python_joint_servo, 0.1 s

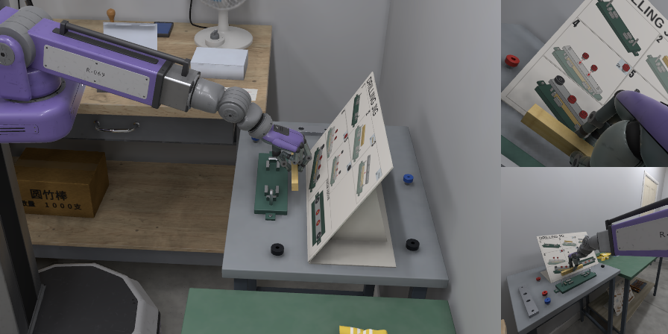R joints 15 77 47 13 -30 -17, 697 -131 905, 19 -2 -98, 98 -11 19, 11, tips 15 35 121, 24 61 122, 6 61 122, -8 28 65, -16 31 57. Torso joints 696. Base. Camera 510 -1499 1844, 5 82 -57, 100 -5 1
arm.servo_j([0.257, 1.350, 0.047, 0.225, -0.528, -0.293])
arm.gripper.move(0.011)
arm.move_thumb(0.015, 0.035, 0.121)
arm.move_index(0.024, 0.061, 0.122)
arm.move_middle(0.006, 0.061, 0.122)
arm.move_ring(-0.008, 0.028, 0.065)
arm.move_little(-0.016, 0.031, 0.057)
torso.move(0.696)
base.move(0.000, 0.000, 0.000)

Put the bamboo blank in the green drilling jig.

arm.servo_j([0.254, 1.361, 0.024, 0.180, -0.586, -0.245])
arm.gripper.move(0.000)
arm.move_thumb(0.017, 0.051, 0.114)
arm.move_index(0.022, 0.053, 0.121)
arm.move_middle(0.005, 0.054, 0.119)
arm.move_ring(-0.008, 0.028, 0.063)
arm.move_little(-0.016, 0.031, 0.058)
